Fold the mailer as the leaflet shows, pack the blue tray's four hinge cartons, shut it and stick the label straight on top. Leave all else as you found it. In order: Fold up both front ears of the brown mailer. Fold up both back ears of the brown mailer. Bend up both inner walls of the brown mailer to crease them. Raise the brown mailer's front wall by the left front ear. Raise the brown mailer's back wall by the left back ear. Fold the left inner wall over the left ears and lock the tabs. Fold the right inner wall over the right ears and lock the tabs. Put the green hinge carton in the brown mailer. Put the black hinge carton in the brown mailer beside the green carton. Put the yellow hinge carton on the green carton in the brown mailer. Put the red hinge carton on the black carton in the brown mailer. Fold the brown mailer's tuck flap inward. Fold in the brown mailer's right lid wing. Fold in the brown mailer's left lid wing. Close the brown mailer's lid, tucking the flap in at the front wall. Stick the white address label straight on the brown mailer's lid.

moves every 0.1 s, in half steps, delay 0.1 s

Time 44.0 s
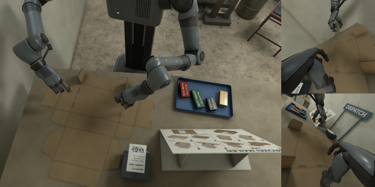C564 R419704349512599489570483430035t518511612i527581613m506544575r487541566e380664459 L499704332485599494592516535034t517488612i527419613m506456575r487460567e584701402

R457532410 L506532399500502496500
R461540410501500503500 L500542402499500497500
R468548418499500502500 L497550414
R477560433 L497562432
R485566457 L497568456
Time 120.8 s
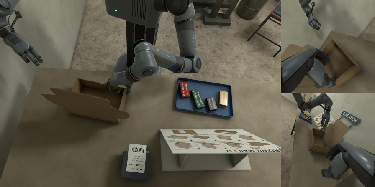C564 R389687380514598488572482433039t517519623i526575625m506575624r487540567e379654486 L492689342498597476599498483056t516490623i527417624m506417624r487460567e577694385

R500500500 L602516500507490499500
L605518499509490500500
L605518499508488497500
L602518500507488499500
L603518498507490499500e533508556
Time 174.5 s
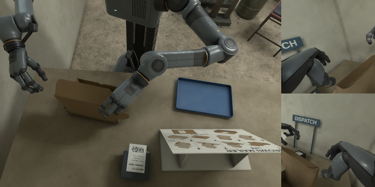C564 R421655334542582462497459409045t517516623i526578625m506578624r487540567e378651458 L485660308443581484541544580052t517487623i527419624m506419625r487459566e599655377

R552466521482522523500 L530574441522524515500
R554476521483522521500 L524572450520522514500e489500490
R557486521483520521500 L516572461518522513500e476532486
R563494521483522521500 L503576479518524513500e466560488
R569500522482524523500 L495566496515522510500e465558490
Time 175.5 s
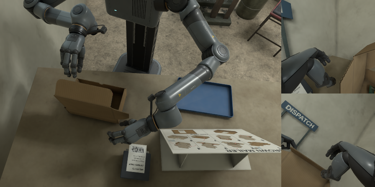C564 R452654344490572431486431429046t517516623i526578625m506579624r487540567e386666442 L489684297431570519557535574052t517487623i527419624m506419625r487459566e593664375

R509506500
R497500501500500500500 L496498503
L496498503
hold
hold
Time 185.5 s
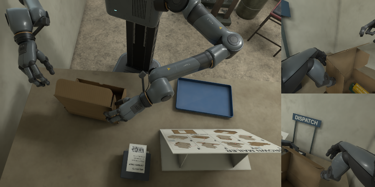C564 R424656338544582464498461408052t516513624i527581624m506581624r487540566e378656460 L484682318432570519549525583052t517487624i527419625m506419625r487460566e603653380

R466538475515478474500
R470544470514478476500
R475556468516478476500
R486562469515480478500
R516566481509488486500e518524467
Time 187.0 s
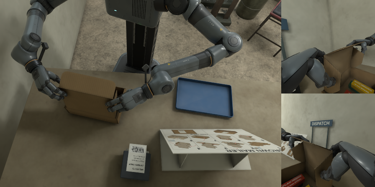C564 R430684340566570473518450415052t517512624i527581624m506581624r487540566e385677460 L485684329429570503551549571053t517488624i527417625m506419625r487460566e609665390

R509514537473500505500 L508512539472500507500i500502500
R509516537473500505500 L506516538472500507500i500503500
R508518535476498504500 L505518536474500508500
R508520535476498504500 L505520536475502506500
R507524532475500506500e527538540 L506524534475502506500i500503500
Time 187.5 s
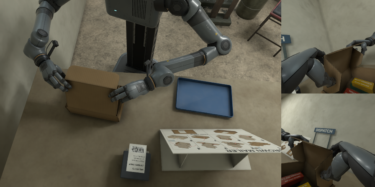C564 R432688349563565457521432429053t517512624i527582624m506581624r487540566e390687473 L487688337425565486548568556053t516488624i527418625m506419625r487460566e609683406

R507528528478500505500i500498500e530538534 L506528529478500505500
R505528522481500502500e532536526 L504530524482500505500
R503520512490500502500i500499500e522524515 L502520514490500502500
Re509508504 L500510504i500503500
hold
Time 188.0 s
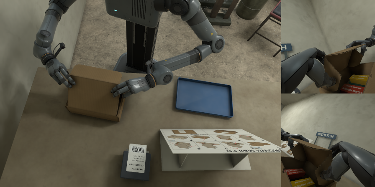C564 R433693354561560448523424439052t517512624i527581625m506581624r487540566e396694479 L488693342423560478545576546053t516488624i527418625m506419625r487460566e608691415

Li500504500
R497498501
R483484498500498500500 Lt501499499
R467468495500496500500
R449450495500496500500
R444438497502500501500t500497500i500503500m500503500
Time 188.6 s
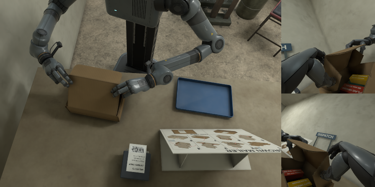C564 R429689353562560450524424439052t517512624i527581624m506581624r487540566e394692477 L488693342423560478546576547052t517487623i527419625m506419625r487460566e608691415

R473436500511508505500t500494500i501506500m500506500e455440505
R508446502521518512500 Li500504500
R530458501524522516500
R537470502524522514500 Lt501500501
R539478503526520515500i500501500 Lt500500501
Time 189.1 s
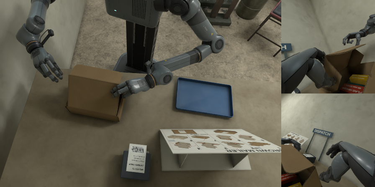C564 R426676353552571452523435428063t517507624i527586624m506587624r487540566e383673480 L488693342423560478546576547052t517487623i527419625m506419625r487460566e608691415

R539482503527520513500
R539484501525522512500
R538488498525524512500
R538490498527522513500
R540492499527522513500
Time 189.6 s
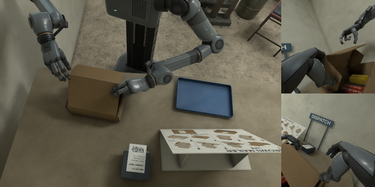C564 R436672354531588465512459409064t517506624i527587625m506587624r487540566e378660470 L488693342423560478546576547052t517488624i527419625m506419625r487460566e608691415

R542496500528520516500
R541500502528520516500
R543502503529520514500 Lt500500499
R542504505529520514500 Li500503499
R542508505529518514500
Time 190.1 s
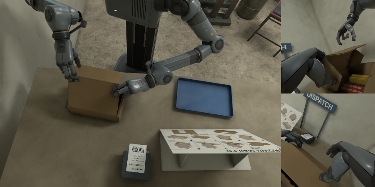C564 R446672355516597483499482402064t517506624i527587625m506587624r487540566e380659452 L488693342423560478546576547052t517488624i527419625m506419625r487460566e608691415

R543512507529518514500
R544522510532518513500
R540530510527516513500 L503498499t500500501i500503500
R525534508516510508500 L515484496500498500500
R507532503 L530468492
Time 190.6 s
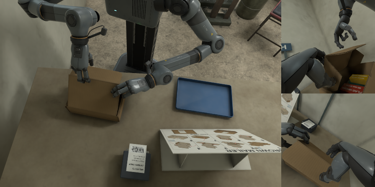C564 R457678358502600509482509402064t517506624i527587625m506587624r487540566e390656429 L489693342423560478546576547052t517488623i527419624m506419625r487460566e609690415

R499520502 L546450487500498500500
L549442477499500497500t500497500i500503501m500503500
L519464460501510489500t500493500i500505501m500505500
R500502500 L483494447501518480500t500495500m500505500
L467512449500520478500t500495500i500505500m500505500
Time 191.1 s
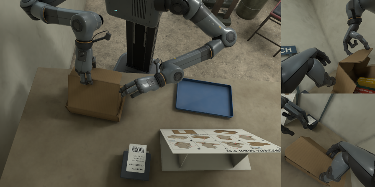C564 R458681359502600510481510402065t517506624i527588624m506588624r487540566e390657429 L496683335426564481551573545044t517484624i526425625m506423625r487460566e616669403

Rm500499501 L465516461500518478500t500496500m500505500
L468518469498516477500t500497499i500503499m500502499e466416424
R501500503e498492499 L466520473498516477500t500492499i500504499m500504499r500500498e455432432
L463522476499518479500t500499500i500501500m500501500r500500501e451442436
Ri500499501 L475514483500512487500t500496500i500501500m500503500r500500499e464462456
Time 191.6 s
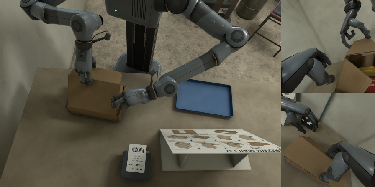C564 R458681358502600510481510402065t517506624i527588624m506588625r487540566e390656430 L487688325438578491571561535031t517477623i526430624m506428624r487460566e606648382

L489504495499504493500t500502500i500498500m500500501r500500501e485482484
Lt500501500i500498500e496498494
Ri500500499m500499499 Lm500499500
hold
Ri500499499
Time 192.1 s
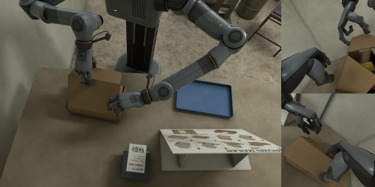C564 R458681359502600510481510402065t517506624i527588625m506588625r487540566e390656430 L485689324441581493575558532033t517478623i526429624m506429625r487460566e604646380

hold
hold
R498500504 L496498503
Ri500500501
hold
hold
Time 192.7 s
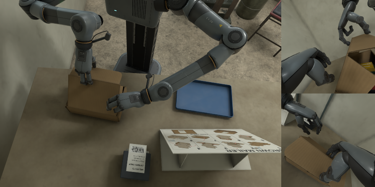C564 R457681359502599510481510402065t517506624i527588625m506588624r487540566e389656430 L485689324441581493575558532033t517478623i526428624m506429624r487460566e604646380

Ri500499500m500498501
L490506497500504496500
L467518486499514484500e454470458
Ri500499500m500498500 L448528479497520474500
L442532477497522470500
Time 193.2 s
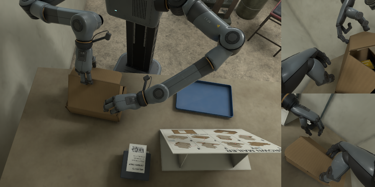C564 R457681359502600510481510402065t517506624i527587625m506587625r487540566e389656430 L479693322449586496583550525033t517478623i526428624m506429624r487460566e595641373

L445530480497520470500
L448528484496520471500
R502498501 L446530487496520471500
L445532489497520470500
R500500500m500499499 L444532493494520471500
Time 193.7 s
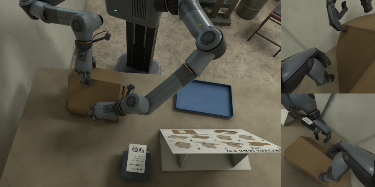C564 R457681359502599510481510402064t517506624i527587625m506587625r487540566e390656430 L464702318474597502596526506033t517478623i526428624m506429624r487460566e568630361

L442538501494520471500
L452544508495514478500
L476548513
R502502501496500503500 L498542514499502497500
R504506502488500503500 L504522511
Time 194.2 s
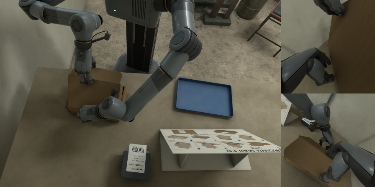C564 R457681359502600509481509402064t517506624i527587625m506587624r487540566e390656430 L455713320490599501599510495033t517478623i526428624m506429624r487460567e550632360

R503508504479500503500 L501506507
R497508505476500504500m500500501 L501502507
R498512504475500506500 L499502506
R499522502471500506500
R499528502471500506500
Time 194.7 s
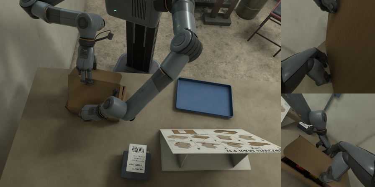C564 R457684358497599486481486403064t517506624i527587625m506587625r487540566e387660436 L456714320490599500599510495033t516478623i526428624m506429624r487460567e551632360

R498528499474500503500m500501500
R497530492480500504500
R498530486489500504500
R496530480497500501500t499501500
R493528477504500497500
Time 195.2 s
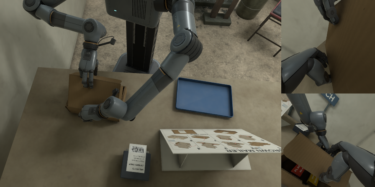C564 R457691356494596472482472406066t517505623i527587625m506588625r487540566e387665439 L456714320490599500599510495033t516478623i526428624m506429624r487460567e551632360

R494528480 Lt501501500
R496534489497500501500t500505500r500500502 L498502504
R498536499490500502500r500500503e500514513 L500502504
R500536504488500501500t500508501 Lt502500500
R501530507491500500500t501510501r500500503 Lt502500501
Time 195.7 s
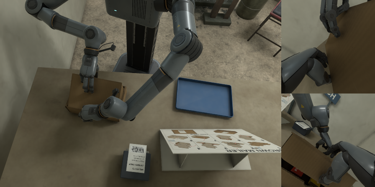C564 R456698354494595469482469407070t516501623i527587625m506588625r487540565e387668440 L456714321490599500599510495033t516478623i526428624m506429624r487460567e551632360

R502524510t501510501r500500503 Li500500501
R502520505508500497500t501510500
R500516500522500495500t501509500 Lt502500500
R499512497527500495500t500504500i500499500m500498500r500500499
Rt500505500i500497500m500495500r500500497
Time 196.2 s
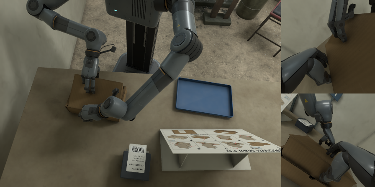C564 R457703356495597478482477404066t517506624i527587625m506589624r487540568e388669441 L456714321490599500599510495034t516479624i526428626m506429624r487460567e551632359

R497506496508500497500i500497500 Li500501499
Ri500498500r500500497 Lt502499500
Ri500499500r500500497
R499506502509502500500t500505500i500501500m500497500r500500497
R501506507520502496500t500504500m500498500r500500497
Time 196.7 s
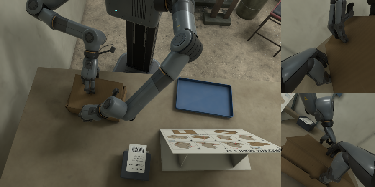C564 R457703356496598481482481404066t516504623i527586625m506588624r487540563e388669440 L456714321490599500599510495033t517478624i526428625m506429624r487460567e551632359

R500504513529500494500r500501498e502480483
R502502519534500494500i500498500m500495500
R503500521532500493500t500499500i500501500m500498500r500500505 L498500504
R504502520529500494500t500499500i500501500m500498500 Lt502500499
R503504517524500496500
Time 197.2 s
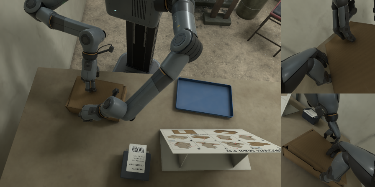C564 R458703361502600508481508402064t517507623i527587625m506588624r487540565e388665436 L456714321490599501599510495033t517478624i526429625m506429624r487460567e550632360

Rm500498500
R500502504
hold
R500500500m500498501 L499498502t501500501
Li500499500
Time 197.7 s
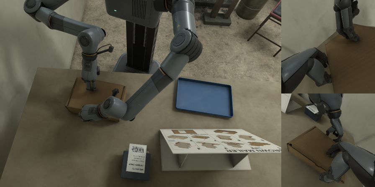C564 R458704363502599513481513403065t516507623i527588625m506588624r487540567e389665435 L455714321490599501599510495033t518478623i526429624m506429624r487460567e550632360

hold
R499500502 L499500502t500499500
hold
R501502503503500499500
R502506510512500497500
R502510514518500495500
R501510512512500497500
